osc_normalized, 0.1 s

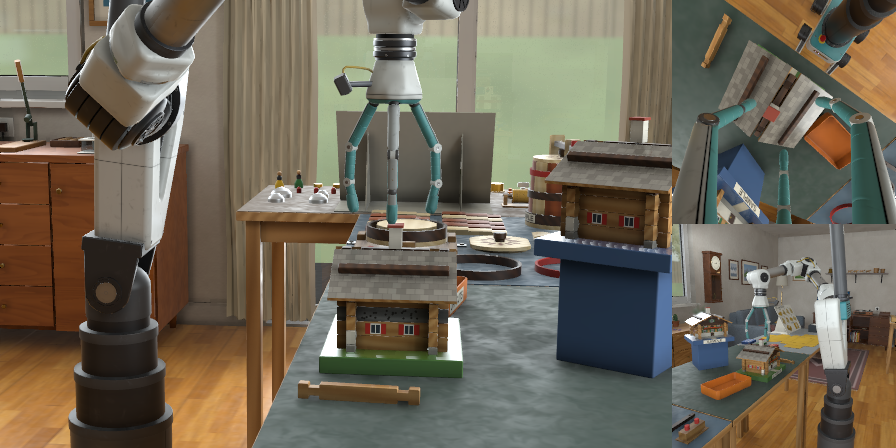R 429 -115 209, 0 0 -100, 0 100 0, 108, tips 0 -56 206, 54 31 205, -54 31 205. Base. Camera 432 -1606 425, -5 99 -16, 100 6 1

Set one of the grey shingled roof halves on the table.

[0.000, 0.000, 0.000, 0.000, 0.000, 0.000, 0.09, 0.000, 0.057, -0.009, -0.022, -0.016, -0.007, 0.022, -0.016, -0.007, 0.000, 0.000, 0.000]
